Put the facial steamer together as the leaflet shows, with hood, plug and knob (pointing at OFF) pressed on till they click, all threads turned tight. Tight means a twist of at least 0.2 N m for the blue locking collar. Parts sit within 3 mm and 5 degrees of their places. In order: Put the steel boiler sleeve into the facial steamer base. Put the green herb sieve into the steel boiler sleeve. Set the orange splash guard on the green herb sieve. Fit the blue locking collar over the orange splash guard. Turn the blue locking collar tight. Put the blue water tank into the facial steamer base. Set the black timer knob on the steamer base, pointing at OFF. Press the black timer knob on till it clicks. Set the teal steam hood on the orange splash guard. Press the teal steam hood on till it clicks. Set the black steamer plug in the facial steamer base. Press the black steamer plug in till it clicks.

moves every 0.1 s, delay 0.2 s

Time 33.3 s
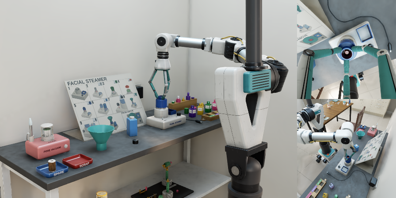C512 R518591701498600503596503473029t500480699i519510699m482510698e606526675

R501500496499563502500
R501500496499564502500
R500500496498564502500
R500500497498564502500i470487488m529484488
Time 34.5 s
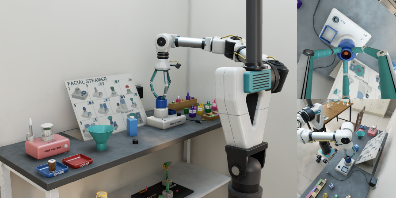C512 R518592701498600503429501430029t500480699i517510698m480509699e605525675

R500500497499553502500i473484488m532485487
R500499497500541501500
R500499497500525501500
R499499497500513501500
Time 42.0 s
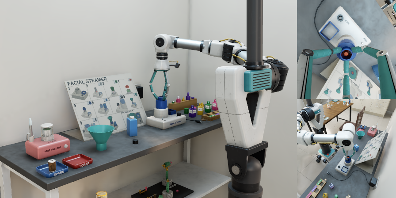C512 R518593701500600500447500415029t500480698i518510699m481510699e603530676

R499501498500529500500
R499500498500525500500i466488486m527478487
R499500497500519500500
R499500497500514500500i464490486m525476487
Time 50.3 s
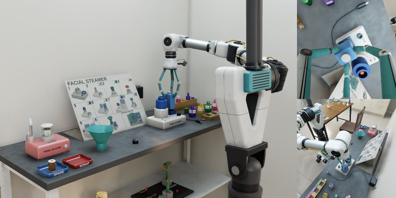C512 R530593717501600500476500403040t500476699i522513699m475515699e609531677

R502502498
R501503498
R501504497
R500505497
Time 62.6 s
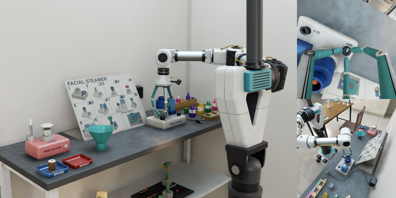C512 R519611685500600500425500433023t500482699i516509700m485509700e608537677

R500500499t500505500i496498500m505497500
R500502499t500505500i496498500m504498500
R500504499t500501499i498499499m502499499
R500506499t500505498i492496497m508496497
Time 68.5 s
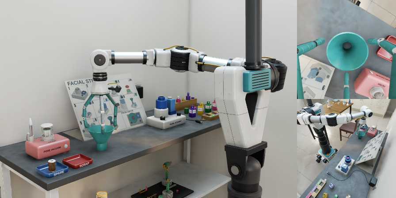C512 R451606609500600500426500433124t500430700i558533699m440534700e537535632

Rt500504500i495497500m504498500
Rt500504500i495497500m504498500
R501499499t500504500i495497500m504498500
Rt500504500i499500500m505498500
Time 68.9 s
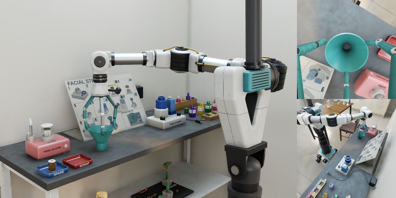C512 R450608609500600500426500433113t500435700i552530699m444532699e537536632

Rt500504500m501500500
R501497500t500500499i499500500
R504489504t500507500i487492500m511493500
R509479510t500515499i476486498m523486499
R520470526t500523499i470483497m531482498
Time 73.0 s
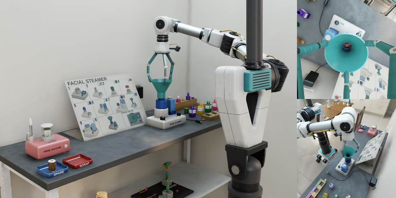C512 R518571701500600502426502433104t500441699i548528699m448530699e601520673

R500505499
R500503499
hold
hold
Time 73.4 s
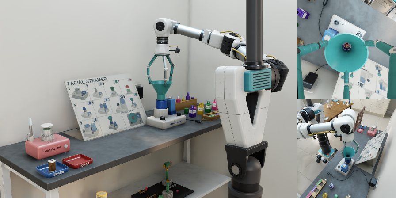C512 R518573701500600502426502433104t500441699i548528699m448530699e601521673

R500499498
hold
Rt500510500i485492499m515492500
Rt500500501i500500501m500500501
R500499499500501500500t500499500i501500500m499500500
Rt500499500i501501500m499501500
Rt500498500i501501500m499501500
Rt500498500i502501500m498501500
R500495498t500494500i508504500m495503500
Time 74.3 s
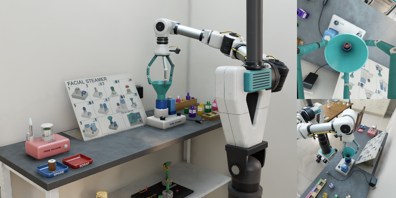C512 R518573701500600502426502433109t500439699i551529699m445531700e601521673

R499490498i507504500m496502500
R498486499499499500500i504503500m499501500
R498485499498499500500
R498488499
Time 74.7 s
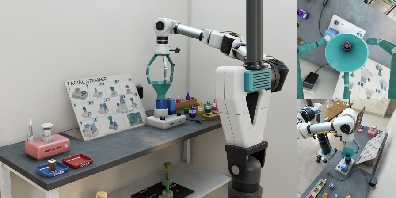C512 R518572701500600502425502433121t500434699i558533700m441534700e601521673

hold
R500496498
hold
hold
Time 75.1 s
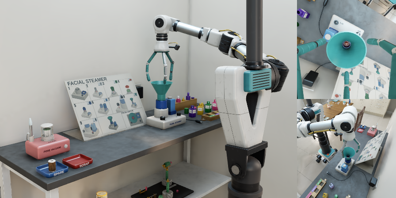C512 R518569701500600500426500433121t500433699i558534700m442534700e599520673

hold
hold
hold
R500498498
R499498498
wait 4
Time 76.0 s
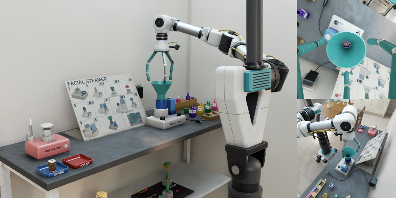C512 R517569701500600500426500433121t500433699i558534700m442534700e599519672

R500500498t500506500i495497500m504497500
R500502498t500512500i490494500m509494500
R500504498t500512500i490494500m510494500
R500505498t500503500i496498500m504498500
R500506498t500510499i487492499m513493499
R500506498t500501500i499499500m501500500
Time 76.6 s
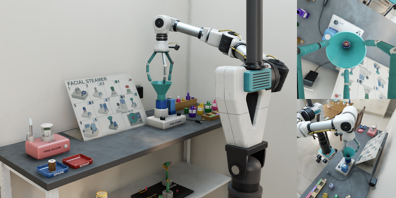C512 R517569701500600500426500433101t500444699i549528699m450529700e599520673

R500508499t500509500i489493500m511494500
R501508499500500500500t500496501i504503501m500500501
R502510498
R502512498t500495500m500500501
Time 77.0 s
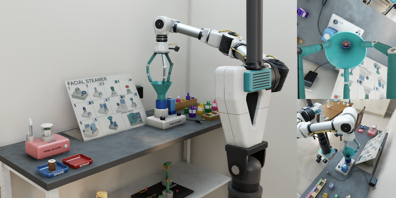C512 R517571701499600500426500433090t500449699i543524699m453527699e599521673

R501513499i506503500
R501514499t500496500i507504500
R501516500t500495500i508504500
R501518500t500495500i508505500m501500502
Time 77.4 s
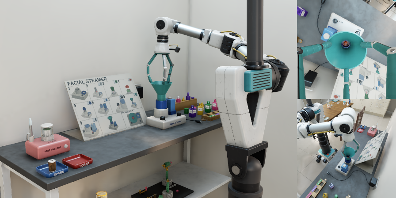C512 R517571700498600501426499433089t500449699i542524699m453527698e601521673

R501520500t500495500i509507500
R501522500t500495500i510508501m502501503
R502524500t500494500i511509501m502502503
R502526500i512510502m502502504
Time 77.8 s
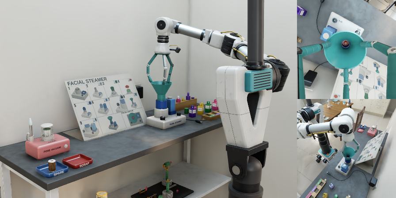C512 R517572700496600501426498433089t500448699i542523698m453526698e601522674

R498501501500500500500i513511502
Rt500493500i514512501m502503504
Rt500493501i515512501
Rt500492501i513512500
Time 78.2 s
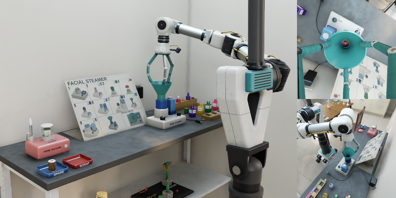C512 R517571700495600501426497433089t500448699i542523699m453526699e602522674

Ri512512500m497503502
R500503497i512513500m496503501
R500499497500500498500t500488499i515515499m493505500
R500491497500501498500t500487499i515515499m491506500
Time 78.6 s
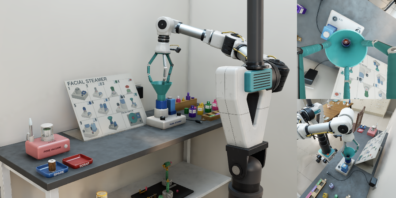C512 R516571701494600501426496433090t500448700i546524700m457526701e602522674

R504482498t500486499i515516498m491505499
R512473499499501497500i515516499m498500499
R529473503497502496500t500499500i501501500m501498499
R549479509495502494500t500507500i491490501m502497499e524487500
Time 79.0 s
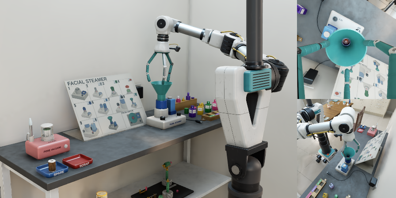C512 R516569701496600501426497433111t500439699i555535700m449531701e601521673

R567489514493502492500t500508500i489489500e538483500
R578499516492502490500e545484499
R580511515491503490500i497497500e546489499
R577524514491503490500e545499500
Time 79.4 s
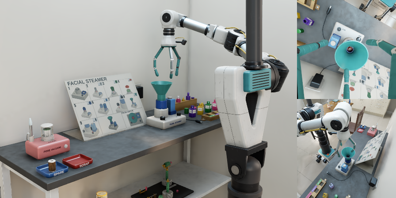C512 R529562704501600496424498435105t500441699i553531699m451528700e608516673

R568540513492502491500
R556556510494502493500
R541569506496501495500
R527578503497501496500
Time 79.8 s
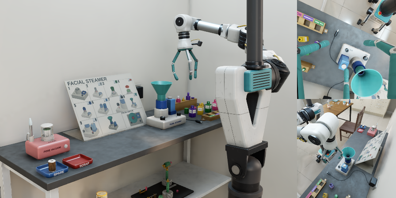C512 R555568708511598487422500437102t500443699i550528699m451528699e623514673

R517583501
R510585500
R506579499e504529505
R504567498e501524504
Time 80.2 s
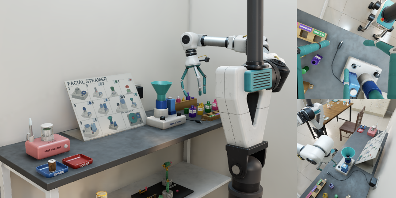C512 R566592710516597482422501438101t500443699i550528699m451528699e631524675

R502548498e499518503
R501527498
R500511498
hold
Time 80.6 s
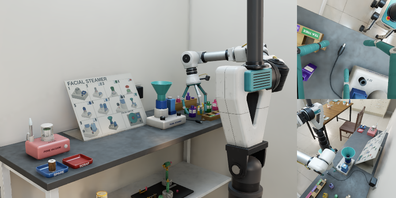C512 R568615710516597482422502438101t500443699i550528699m451528699e632532676

hold
hold
Rt500515500i489494500m511494500
Ri482490501m518490501
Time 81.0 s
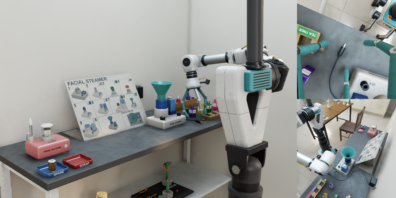C512 R568618710516597482422501438101t500443699i550528699m451528699e632534677

Ri485492502m515492502
Ri487493502m513493502
Ri486492501m514492501
Ri485491500m515491500
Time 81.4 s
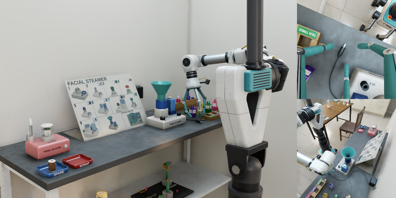C512 R568618710516597482422501438067t500457699i533519701m467519701e632534677

Ri485491499m515491499
Ri485491498m516491498
Ri488493498
Rm507496499
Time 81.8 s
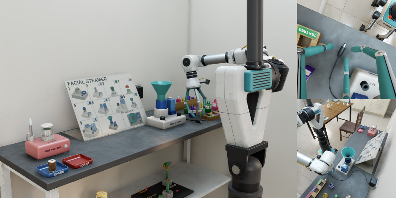C512 R568618710516597482422501438039t500457699i515509701m485509701e632534677

hold
hold
R499503499500500501500t500502501i498499500m503498500
R497508500501500502500t500505501i496498500m504498500
R497513500t500505500
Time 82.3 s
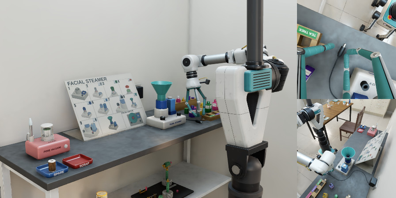C512 R568618710516597482422501438025t500457699i506503699m494503700e632534677

R498515500t500506500
R499516499t500506500
R499515499t500505500
R499512499t500506500
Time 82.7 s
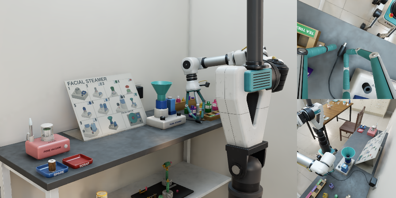C512 R567623711514597483422501438018t500464700i505502700m495502701e632535677

R499508499t500506500
R500504498t500505500
Rt500506500
Rt500506500
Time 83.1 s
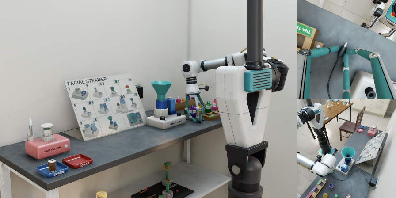C512 R567627711514597483422501438013t500472700i505502700m495502701e631537677

Rt500506500
Rt500507498i489494495m512494495
Rt500522492i471484484m530483484
Rt500536484i455475470m545474469
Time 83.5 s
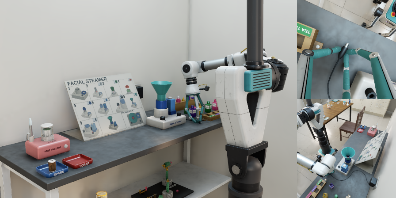C512 R567627711514597483422501438010t500477700i505503700m495502701e632537677

R500499499t500539482i451473465m549472464
hold
Rt500535485
Ri452471465
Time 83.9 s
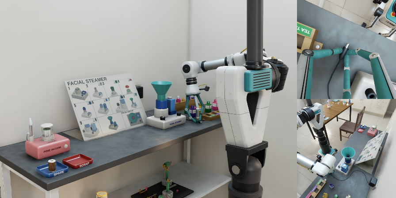C512 R567627711514597483422501438005t500482697i503503699m497503700e632538677

R500497498500499501500
R498490498498496506500
R497482498497492512500
R494476497496486520500
R492475496495482527500
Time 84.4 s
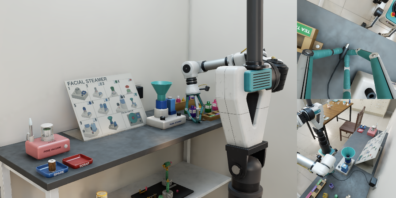C512 R567627711513598482422499437005t500482697i504503699m497503700e632538677

R491476496496479532500
R490479496497478535500
R490481496499478536500
R490483496501478537500
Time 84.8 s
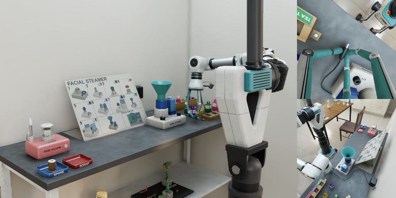C512 R563620709491597478438477425005t500482697i503503699m497503700e643539675

R490484496503479538500
R489486496505480538500
R489487496507481538500
R488489496509483539500
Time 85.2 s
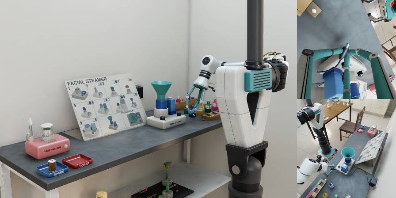C512 R557614708460587472471459414005t500482697i503503699m497503700e655545671

R488490496511485539500
R488492495512486539500t500532487i455473469m545472468
R488493496513488539500t500533486i454472467m547472466
R487495496514490539500t500535485i452471465m548471464e507519494
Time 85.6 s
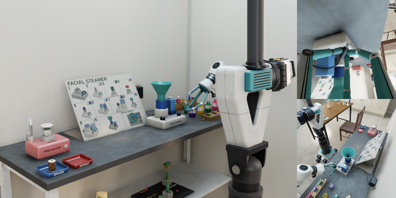C512 R552609707433567467507462408005t500482697i503503699m497503700e664551667

R487498495515492538500t500531487i456473469m545473468
R488500495514494535500t500527490i460476474m541475473
R491501497511497525500t500523492i464478478m536478477
Rt500524492
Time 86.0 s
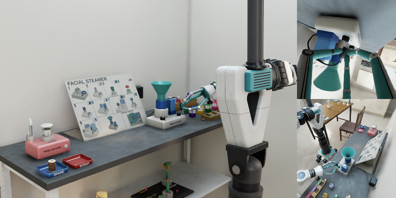C512 R546606705413536465533487406005t500482697i504503700m497503700e667558664

hold
hold
hold
hold
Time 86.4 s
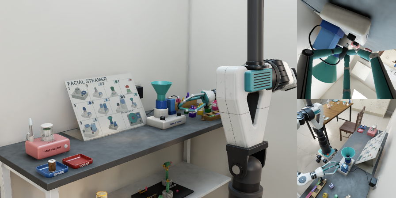C512 R544606705409524465536500407005t500481697i504503700m497503700e667561664

R500499498
R500501498499500501500
R500502499498500501500
R500504499498500501500
R500505499498500501500
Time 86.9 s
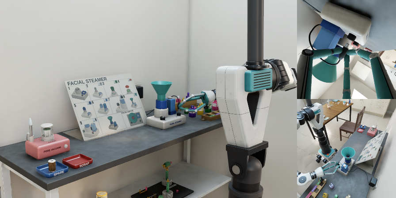C512 R544606705409523466535500406005t500481697i504503700m497503700e667561664

R500505499
R499506498
R499506498
R499506498
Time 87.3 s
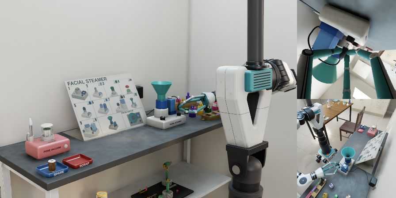C512 R544608705409521465535498406005t500481697i504503700m497503700e666562664

R500506498
R500507498
R500508498t500529489i460476474m541476473
R500509499t500532487i456474470m545473468
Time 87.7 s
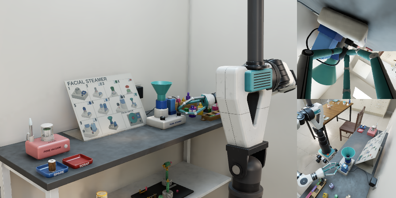C512 R544609705409520465535498406005t500481697i503503700m497503700e665564664

Rt500536484i452472465m549471463
R500506498
Rm550472464
hold
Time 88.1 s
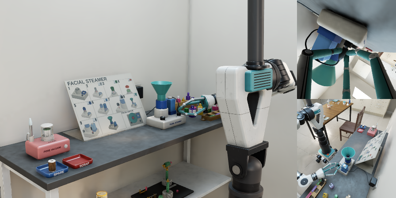C512 R543611705408520465535499406005t500481697i502502699m496502700e664564665

hold
R500501498499500499500t500519494i475485486m528484485
R500498498499500500500t500499500i500500501m501500500
Ri501500500m499500500
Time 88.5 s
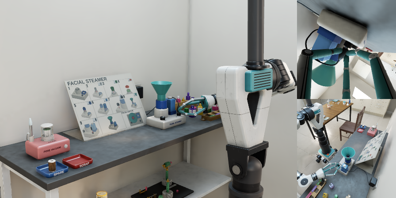C512 R543611705408520465535499406005t500481697i502502699m496502700e664564665

R500497498500500499500t500499500i501500500m499500500
R499496498500501493500t500499500i501500499m499500499
R499493498500503485500t500498500i502501499m499501499
R498491498501505478500t500491501i509505499m492505499
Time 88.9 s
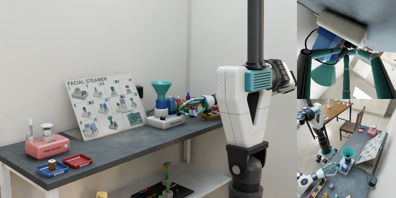C512 R543611705408520465535498406010t500478697i504504700m493503701e665564665

R497489497501507472500t500489502i516508500m489507499
R496489497502509468500t500493501i513506500m489507499
R495489497502511465500t500499501
R494489498503514463500t500503500
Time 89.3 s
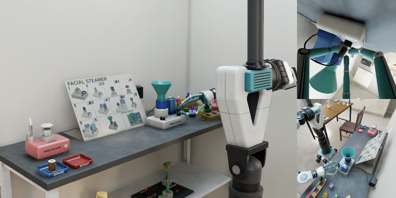C512 R543610705413538469530491405028t500470698i512508699m486508700e667558664

R493489498505516462500t500504500
R493490499506518463500t500504500e471468516
R493491499508519464500t500504500
R494491499509519466500t500504500
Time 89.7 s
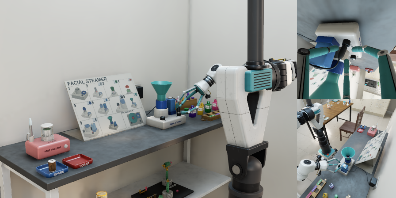C512 R542609705434573482510485402037t500471699i519511699m480512699e662547668

R494491499509518469500t500504500
R495492499509517473500
R495494499509515478500
R497496499507510485500
